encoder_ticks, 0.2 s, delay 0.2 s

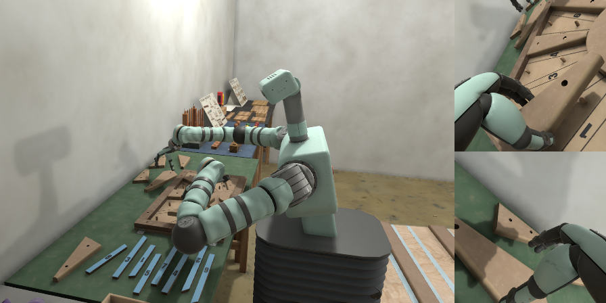R joints 77 56 -51 80 75 -85 75, 696 -264 64, -1 0 -100, 98 -17 -1, 77, tips 13 -6 105, 18 84 106, 4 84 105. L joints 69 54 -51 137 79 -102 90, 440 74 67, 0 0 -100, -86 50 0, 47, tips 13 -9 105, 18 -67 105, 3 -70 106. Torso joints 145. Base. Camera 122 1069 638, 19 -93 -32, -98 -21 4
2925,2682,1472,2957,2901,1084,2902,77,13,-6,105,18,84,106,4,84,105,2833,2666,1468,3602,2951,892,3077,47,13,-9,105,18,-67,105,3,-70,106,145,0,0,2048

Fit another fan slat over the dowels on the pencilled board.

2924,2682,1472,2957,2901,1084,2903,78,13,-6,105,18,84,106,3,85,105,2822,2661,1461,3597,2935,898,3063,32,13,-25,103,18,-58,104,4,-62,104,145,0,0,2048
